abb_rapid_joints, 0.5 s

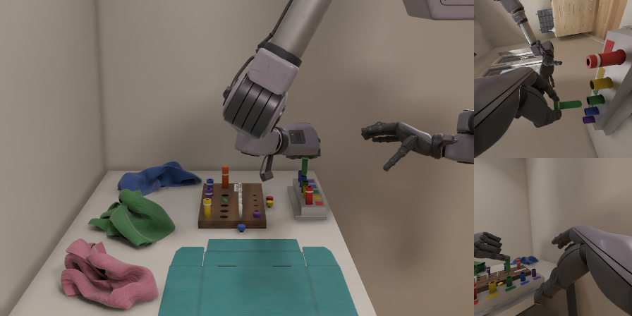R joints 16 -7 59 91 -66 -66, 489 61 131, -6 89 -44, 70 35 62, 96, tips 15 -12 123, 26 105 124, 5 106 125, -16 106 122, -40 102 103. L joints -19 29 103 107 -40 -150, 427 250 133, 89 -16 -44, 7 97 -21, 6, tips 15 -31 124, 21 -58 126, 5 -45 64, -12 -42 57, -28 -39 52. Torso joints 708. Base. Camera -1129 424 533, 97 0 -25, 0 -100 0
T_ROB_R: MoveAbsJ [16.0,-6.6,59.2,91.4,-65.8,-66.2], vmax, fine, tool0;
T_ROB_R: g_MoveTo 96.0;
T_ROB_R: Set_thumb [15.1,-12.1,123.1];
T_ROB_R: Set_index [25.9,105.5,124.4];
T_ROB_R: Set_middle [5.0,106.4,125.3];
T_ROB_R: Set_ring [-16.1,106.2,121.7];
T_ROB_R: Set_little [-39.7,102.0,103.2];
T_ROB_L: MoveAbsJ [-18.8,29.3,103.1,106.6,-40.1,-149.7], vmax, fine, tool0;
T_ROB_L: g_MoveTo 5.7;
T_ROB_L: Set_thumb [14.6,-30.8,123.7];
T_ROB_L: Set_index [21.4,-58.3,125.6];
T_ROB_L: Set_middle [5.0,-44.8,64.3];
T_ROB_L: Set_ring [-11.6,-41.8,57.1];
T_ROB_L: Set_little [-27.5,-39.2,52.4];
Set_torso [708.1];
Set_base [0.0,0.0,0.0];

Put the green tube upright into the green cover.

T_ROB_R: Set_thumb [15.0,-12.0,123.1];
T_ROB_R: Set_index [25.9,105.4,124.4];
T_ROB_R: Set_ring [-16.1,106.2,121.8];
T_ROB_L: MoveAbsJ [-18.0,27.7,100.9,106.6,-41.2,-151.6], vmax, fine, tool0;
T_ROB_L: g_MoveTo 0.0;
T_ROB_L: Set_thumb [15.8,-36.9,122.3];
T_ROB_L: Set_index [21.5,-52.0,123.6];
T_ROB_L: Set_middle [5.0,-44.8,64.2];
T_ROB_L: Set_ring [-11.5,-41.4,57.8];
T_ROB_L: Set_little [-27.1,-38.5,53.0];
